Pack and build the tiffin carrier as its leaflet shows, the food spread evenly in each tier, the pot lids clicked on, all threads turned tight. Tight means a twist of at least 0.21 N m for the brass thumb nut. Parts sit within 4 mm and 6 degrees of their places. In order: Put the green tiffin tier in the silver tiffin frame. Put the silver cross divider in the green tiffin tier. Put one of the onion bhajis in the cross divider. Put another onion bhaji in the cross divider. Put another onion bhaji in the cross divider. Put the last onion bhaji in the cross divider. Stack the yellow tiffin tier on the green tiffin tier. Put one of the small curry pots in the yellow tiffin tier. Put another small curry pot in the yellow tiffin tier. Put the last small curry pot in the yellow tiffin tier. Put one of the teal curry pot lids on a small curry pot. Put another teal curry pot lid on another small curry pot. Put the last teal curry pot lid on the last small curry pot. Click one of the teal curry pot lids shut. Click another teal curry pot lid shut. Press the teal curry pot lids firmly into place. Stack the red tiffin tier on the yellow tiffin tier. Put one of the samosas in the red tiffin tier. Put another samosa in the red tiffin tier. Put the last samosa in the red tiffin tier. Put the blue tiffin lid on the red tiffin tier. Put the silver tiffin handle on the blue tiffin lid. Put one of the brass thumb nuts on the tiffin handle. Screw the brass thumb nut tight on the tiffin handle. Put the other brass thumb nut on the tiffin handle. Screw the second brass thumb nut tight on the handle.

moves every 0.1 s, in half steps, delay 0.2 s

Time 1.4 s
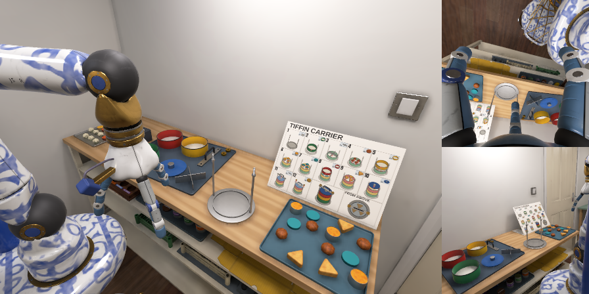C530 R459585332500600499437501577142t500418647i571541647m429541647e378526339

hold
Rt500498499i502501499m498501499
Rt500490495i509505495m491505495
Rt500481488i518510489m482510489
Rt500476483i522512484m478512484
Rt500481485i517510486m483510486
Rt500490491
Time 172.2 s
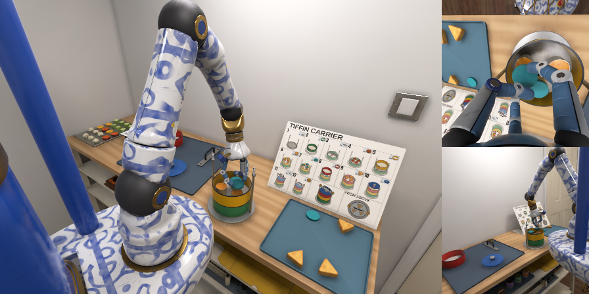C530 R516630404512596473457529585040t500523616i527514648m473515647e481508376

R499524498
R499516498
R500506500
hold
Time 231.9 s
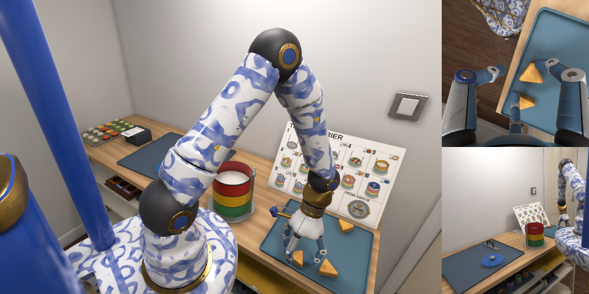C530 R552652350483597484571524566059t500475644i538522646m461522647e523520358

Rt500509497
Rt500508497
Rt500508497
Rt500508497
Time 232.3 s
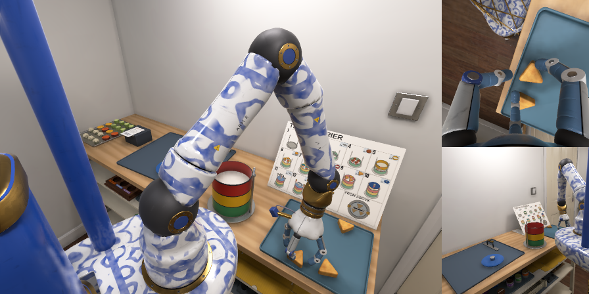C530 R552652350483597484571524566051t500488640i539522646m461522647e523520358

R500502500t500508497
R499516504t500508497
R498530507t500508497
R499534504t500508497
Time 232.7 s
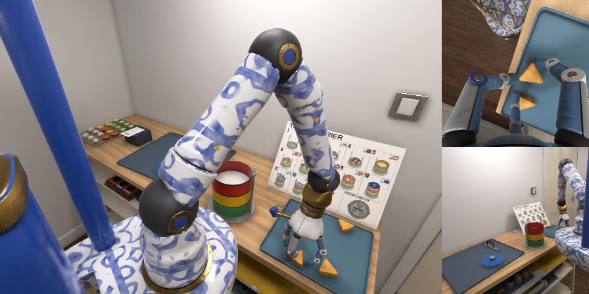C530 R552652350483597484572524566045t500497636i539522646m461522647e523520358

R500530500t500508496
R499518498t500508495
Rt500509492
Rt500509492
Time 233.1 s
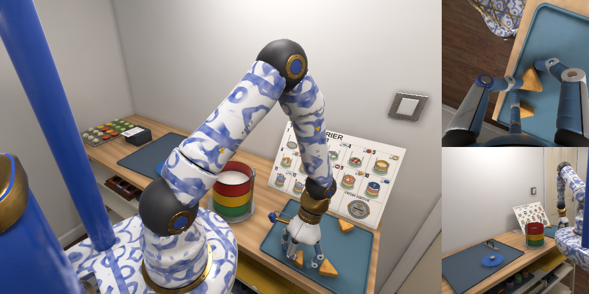C530 R552659351482597484571524566049t500509631i539522646m461522647e527525361

Rt500509492
Rt500505494i495497500m506497500
Rt500504495i495497501
Rm506497500
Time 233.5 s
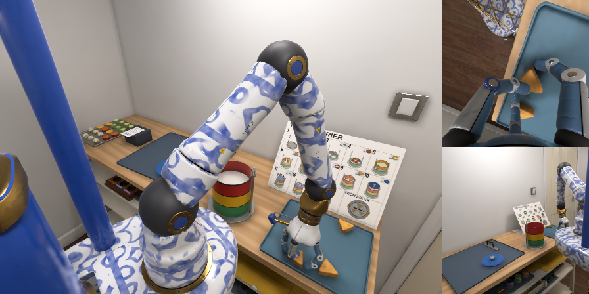C530 R552659351482597484572524566055t500519622i538522646m462522647e527525361

Rt500501498i495497500m506497500
Ri494497500m506497500
Rt500500499i494497500m505497500
Rt500500499i493497500m506496500
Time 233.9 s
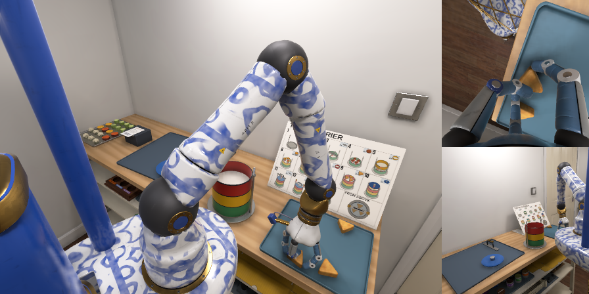C530 R552659351482597484572524566047t500521619i533518647m468518647e527525361

Rt500500498i492498499m507496499
Ri490498498m509497498
Rt500501498i490499498m510499498
Rt500501498i489500498m511501498
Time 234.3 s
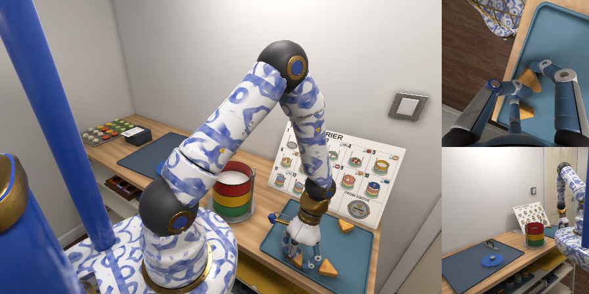C530 R552659351482597484571524566045t500521617i531517648m469515647e527525361

Rt500501498m512501498
hold
R500496500
R499472502
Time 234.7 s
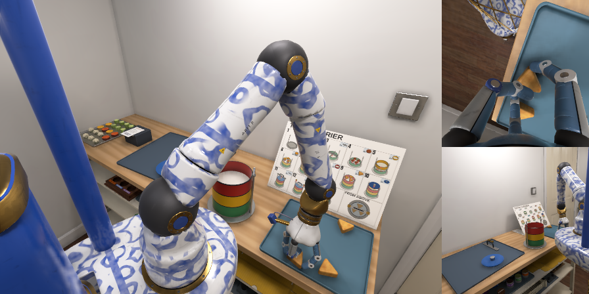C530 R552659351482597484571524566046t500522614i531518648m469517648e527524361

R495444505
R490416509500504500500
R485402515500506500500
R478398525501508502500
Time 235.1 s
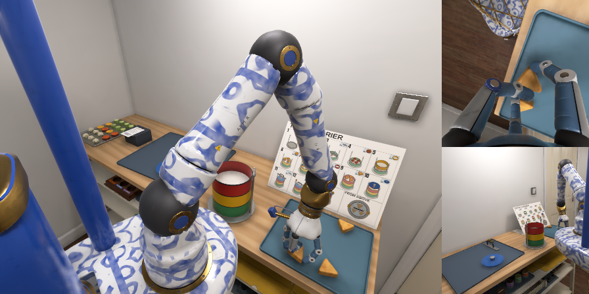C530 R552651352483597484572524566046t500522614i531518648m470518648e523520359

R470398532501512502500
R463404540500516500500
R459408545500518500500
R453416553501518502500
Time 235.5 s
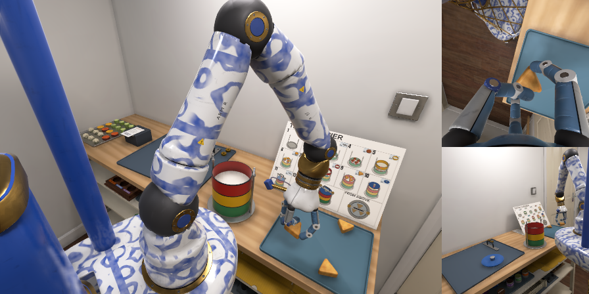C530 R546627358482597486577523559046t500522614i531518648m470518648e503506351

R448424559501520502500
R441432565501524502500
R437440570501526502500
R432452574501528502500
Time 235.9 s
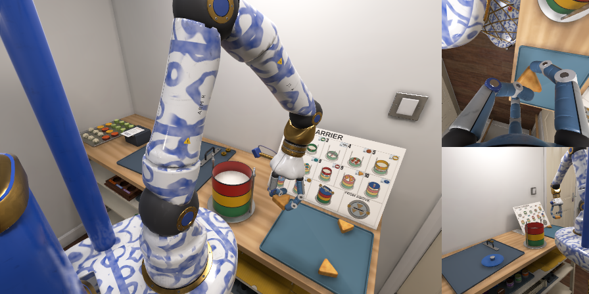C530 R535611370481598489585522547046t500522614i531518648m470518648e490500344

R430462576501528502500
R429474579501530502500
R426484582501530502500
R424494584501532504500
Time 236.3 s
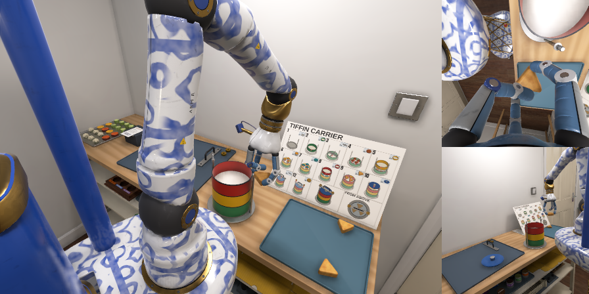C530 R521602386480598493593521529046t500522614i531518648m470518648e484499341

R424502584503532503500
R427516581503530503500
R431532578501528502500
R442552566501524502500
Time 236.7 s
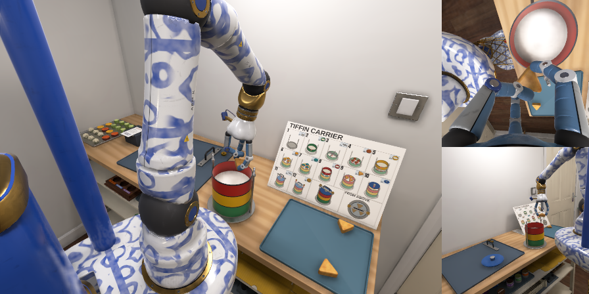C530 R507602401478598497597522511046t500522614i531518648m470518648e483499344

R454566551501520502500
R471564529502512501500
R485552515502506501500e502512537
R495530505
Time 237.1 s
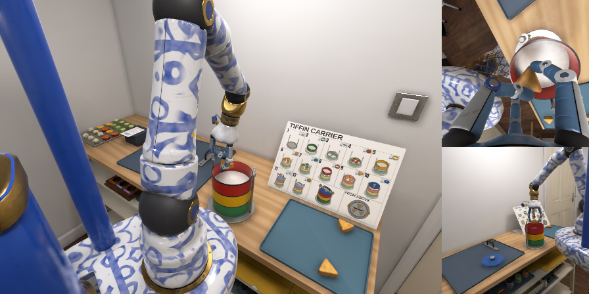C530 R496615414477597500597523495046t500522614i531518648m470518648e484503356

hold
hold
hold
R495514504500498500500
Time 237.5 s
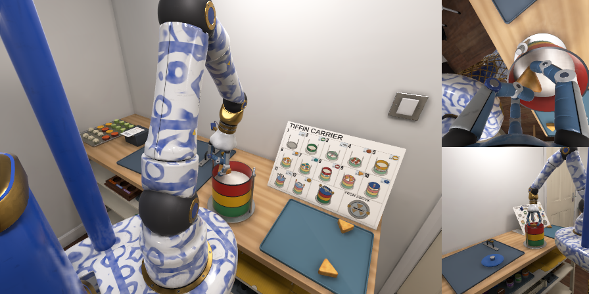C530 R495619415476597501597524495046t500522614i531518648m470518648e484504359

R490528507500496500500
R491538505
R496540501
R500536500
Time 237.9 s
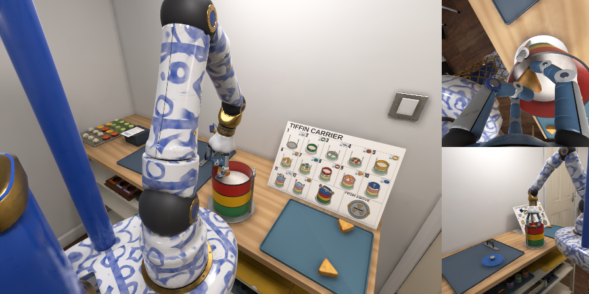C530 R494624416476597500597524496046t500522614i531518648m470518648e485505363

R500528500
R499516498
hold
hold
